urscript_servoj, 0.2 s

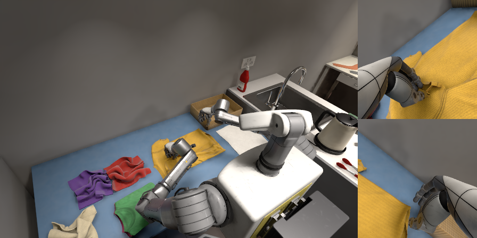R joints 32 49 -38 106 32 -71 46, 677 -298 128, 0 0 -100, 100 5 0, 38, tips 14 23 134, 25 77 135, 7 77 135, -11 78 131. L joints 32 13 -57 96 1 -85 67, 597 -11 29, -1 0 -100, -100 0 1, 8, tips 17 -39 134, 25 -63 135, 7 -63 135, -11 -63 131. Torso joints 796. Base. Camera -120 446 1081, 63 -42 -66, -52 -85 5
servoj([0.5501, 0.8480, -0.6549, 1.8477, 0.5637, -1.2339, 0.7978]) # right
rq_move(162) # right
set_thumb([0.014, 0.023, 0.134]) # right
set_index([0.025, 0.077, 0.135]) # right
set_middle([0.007, 0.077, 0.135]) # right
set_ring([-0.011, 0.078, 0.131]) # right
servoj([0.5627, 0.2306, -0.9993, 1.6742, 0.0098, -1.4781, 1.1707]) # left
rq_move(236) # left
set_thumb([0.017, -0.039, 0.134]) # left
set_index([0.025, -0.063, 0.135]) # left
set_middle([0.007, -0.063, 0.135]) # left
set_ring([-0.011, -0.063, 0.131]) # left
set_torso([0.796])
set_base([0.000, 0.000, 0.0000])

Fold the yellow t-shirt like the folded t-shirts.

servoj([0.5935, 0.2211, -0.9817, 1.6131, 0.0296, -1.4384, 1.1572]) # left
rq_move(235) # left
set_thumb([0.016, -0.039, 0.134]) # left
set_middle([0.007, -0.063, 0.136]) # left
set_base([0.000, 0.000, -0.0001])
